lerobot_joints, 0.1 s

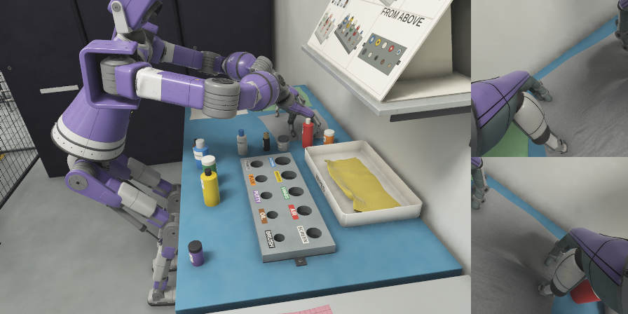R joints 113 32 -97 88 -132 60 -111, 636 -102 15, 0 0 -100, 100 1 0, 40, tips 15 21 125, 21 64 123, 4 88 125, -13 86 122. L joints 92 27 -67 87 32 -74 56, 637 82 14, 2 0 -100, -100 -1 -2, 79, tips 15 4 124, 21 -83 125, 4 -98 125, -12 -72 122. Torso joints 357. Base. Camera 326 -1164 597, 5 85 -52, 99 -11 -8
{"right_j1.pos": 112.5, "right_j2.pos": 32.5, "right_j3.pos": -97.0, "right_j4.pos": 87.5, "right_j5.pos": -132.1, "right_j6.pos": 60.2, "right_j7.pos": -111.1, "right_grip.pos": 42, "right_thumb_x.pos": 14.6, "right_thumb_y.pos": 20.8, "right_thumb_z.pos": 124.5, "right_index_x.pos": 20.6, "right_index_y.pos": 64.3, "right_index_z.pos": 122.9, "right_middle_x.pos": 3.9, "right_middle_y.pos": 87.6, "right_middle_z.pos": 125.2, "right_ring_x.pos": -12.6, "right_ring_y.pos": 85.8, "right_ring_z.pos": 121.9, "left_j1.pos": 92.0, "left_j2.pos": 26.9, "left_j3.pos": -66.8, "left_j4.pos": 86.8, "left_j5.pos": 32.5, "left_j6.pos": -74.1, "left_j7.pos": 56.1, "left_grip.pos": 83, "left_thumb_x.pos": 15.1, "left_thumb_y.pos": 3.6, "left_thumb_z.pos": 124.2, "left_index_x.pos": 20.9, "left_index_y.pos": -83.1, "left_index_z.pos": 125.3, "left_middle_x.pos": 3.7, "left_middle_y.pos": -98.3, "left_middle_z.pos": 124.8, "left_ring_x.pos": -12.1, "left_ring_y.pos": -71.8, "left_ring_z.pos": 121.9, "t1.pos": 357.1, "forward.pos": 0.0, "left.pos": 0.0, "turn_left.pos": 0.0}

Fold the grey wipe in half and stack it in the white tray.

{"right_j1.pos": 112.1, "right_j2.pos": 32.5, "right_j3.pos": -97.2, "right_j4.pos": 87.4, "right_j5.pos": -133.1, "right_j6.pos": 59.8, "right_j7.pos": -110.6, "right_grip.pos": 0, "right_thumb_x.pos": 18.6, "right_thumb_y.pos": 53.8, "right_thumb_z.pos": 112.5, "right_index_x.pos": 20.6, "right_index_y.pos": 48.3, "right_index_z.pos": 117.9, "right_middle_x.pos": 3.9, "right_middle_y.pos": 69.6, "right_middle_z.pos": 122.2, "right_ring_x.pos": -12.6, "right_ring_y.pos": 73.8, "right_ring_z.pos": 121.9, "left_j1.pos": 91.7, "left_j2.pos": 26.9, "left_j3.pos": -67.0, "left_j4.pos": 86.7, "left_j5.pos": 32.3, "left_j6.pos": -73.9, "left_j7.pos": 56.1, "left_grip.pos": 80, "left_thumb_x.pos": 15.2, "left_thumb_y.pos": 2.8, "left_thumb_z.pos": 124.7, "left_index_x.pos": 20.9, "left_index_y.pos": -78.1, "left_index_z.pos": 125.3, "left_middle_x.pos": 3.7, "left_middle_y.pos": -97.5, "left_middle_z.pos": 124.9, "left_ring_x.pos": -12.1, "left_ring_y.pos": -65.8, "left_ring_z.pos": 121.9, "t1.pos": 356.7, "forward.pos": 0.2, "left.pos": 0.0, "turn_left.pos": 0.0}
